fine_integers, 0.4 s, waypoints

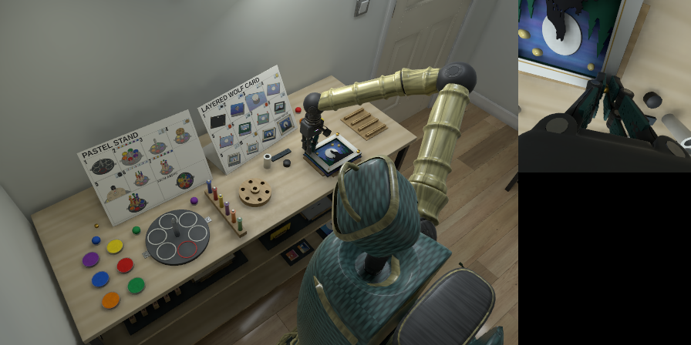R 643 -434 49, -1 0 -100, 9 100 0, 8. Base. Camera -113 495 1257, 49 -43 -76, -65 -76 0
64302,-43351,4923,-1389,-31316,-54,848,0,0,0

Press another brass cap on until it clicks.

64253,-43377,4359,-1394,-31309,-29,609,3,1,2
